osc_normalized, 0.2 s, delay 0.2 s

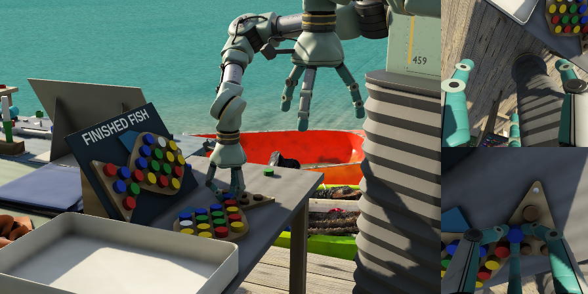R 358 -405 25, 0 -1 -100, -89 46 -1, 23, tips 0 -18 145, 18 10 145, -16 10 145. L 451 -5 340, 0 0 -100, 0 -100 0, 142, tips 0 82 147, 71 -41 147, -71 -41 147. Base. Camera 1198 739 601, -56 -78 -30, -81 58 -1

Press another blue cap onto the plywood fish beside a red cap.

[-0.003, -0.005, 0.015, 0.000, 0.000, 0.000, 0.57, 0.000, -0.019, 0.002, 0.009, 0.007, 0.002, -0.018, 0.010, 0.004, 0.001, -0.003, 0.000, 0.000, 0.000, 0.000, -1.00, 0.000, 0.000, 0.000, 0.000, 0.000, 0.000, 0.000, 0.000, 0.000, 0.000, 0.001, 0.001]
